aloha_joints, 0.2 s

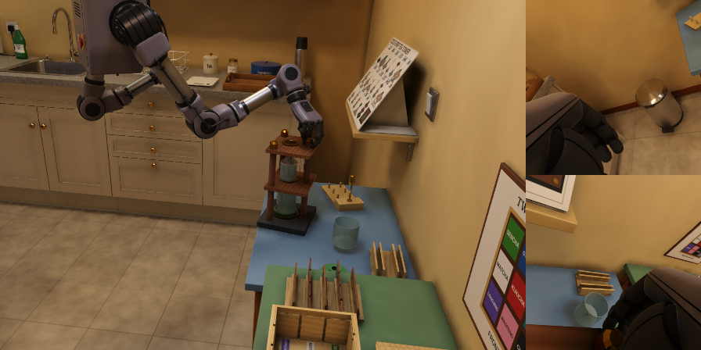R joints 28 -3 87 -39 -102 65, 545 -354 304, 0 0 -100, 22 -97 0, 23, tips 15 27 125, 22 66 125, 5 64 125, -12 42 57, -28 40 51. L joints -20 3 139 0 -80 0, 347 285 250, 2 5 -100, -100 2 -2, 31, tips 15 -24 125, 23 -70 125, 5 -69 125, -11 -40 66, -27 -37 59. Torso joints 630. Base. Camera -260 -1505 792, 44 80 -40, 88 -46 5
[-0.348, 0.045, 2.418, -0.005, -1.400, -0.008, 0.32, 0.015, -0.024, 0.125, 0.023, -0.070, 0.125, 0.005, -0.069, 0.125, -0.011, -0.040, 0.066, -0.027, -0.037, 0.059, 0.488, -0.045, 1.513, -0.687, -1.782, 1.138, 0.24, 0.015, 0.027, 0.125, 0.022, 0.066, 0.125, 0.005, 0.064, 0.125, -0.012, 0.042, 0.057, -0.028, 0.040, 0.051, 0.630, 0.000, 0.000, 0.000]

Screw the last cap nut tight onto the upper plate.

[-0.348, 0.043, 2.418, -0.006, -1.400, -0.009, 0.32, 0.015, -0.024, 0.125, 0.023, -0.069, 0.125, 0.005, -0.069, 0.125, -0.012, -0.041, 0.065, -0.027, -0.037, 0.058, 0.391, 0.012, 1.698, -0.482, -1.644, 0.760, 0.28, 0.016, 0.025, 0.125, 0.022, 0.068, 0.125, 0.005, 0.066, 0.125, -0.012, 0.042, 0.056, -0.027, 0.039, 0.051, 0.630, 0.000, 0.000, 0.000]
